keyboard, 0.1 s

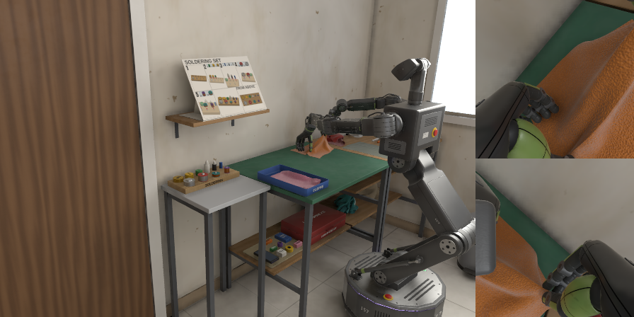R 561 613 2400, 1 100 0, -75 1 66, 0, tips 15 37 125, 22 51 126, 4 51 127, -13 47 122, -28 49 110. L 434 690 2297, 8 98 -16, 48 -18 -86, 60, tips 15 -9 125, 21 -84 126, 4 -84 125, -13 -85 122, -27 -87 110. Base. Camera 711, 0 31 95, 100 0 0

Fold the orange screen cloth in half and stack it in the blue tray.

L> x1
